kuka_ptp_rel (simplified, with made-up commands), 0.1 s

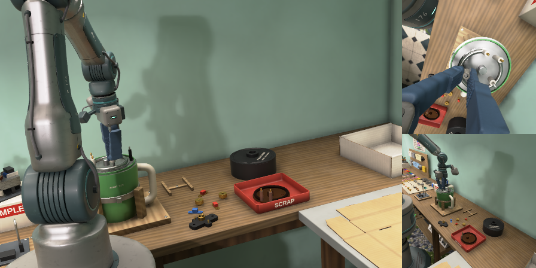R joints -4 7 125 1 47 59, 425 32 201, 1 1 -100, 82 58 1, 12. Torso joints 171. Camera -866 -457 681, 93 17 -31, 15 -98 -10

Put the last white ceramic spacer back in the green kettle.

PTP_REL {A1 0.00, A2 0.27, A3 0.18, A4 0.00, A5 -0.44, A6 0.00}
GRIP(8.7)
